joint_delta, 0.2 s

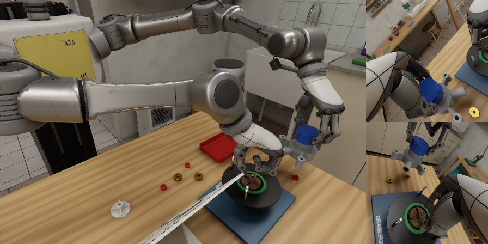R joints 91 21 -81 67 74 -51 35, 789 113 109, 0 0 -100, 80 60 0, 15, tips 15 29 134, 16 73 135, 7 47 80, -11 43 71. L joints 94 52 -95 61 114 -45 -7, 852 292 153, 0 0 -100, -87 50 0, 47, tips 13 -16 134, 27 -79 136, 7 -80 136, -11 -47 60. Torso joints 631. Base. Camera 899 -278 477, -55 65 -53, 76 65 0

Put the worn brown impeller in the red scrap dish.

R489498496501489508504501t500500500i500500500m499500500r500500500 L500500500500500500500485t500470493i498514497m499515496r500500500 B500500500
